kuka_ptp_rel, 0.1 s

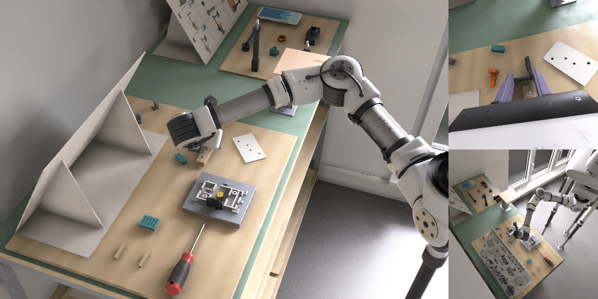R joints 68 105 -106 88 -110 101 126, 696 -403 893, -23 -66 -71, -94 34 -1, 39. Torso joints 573. Base. Camera 678 620 1841, -2 -72 -70, -100 3 0

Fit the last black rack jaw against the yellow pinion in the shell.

PTP_REL {A1 1.15, A2 0.69, A3 0.28, A4 1.73, A5 -0.67, A6 -1.53, A7 -1.78}
GRIP(1.4)
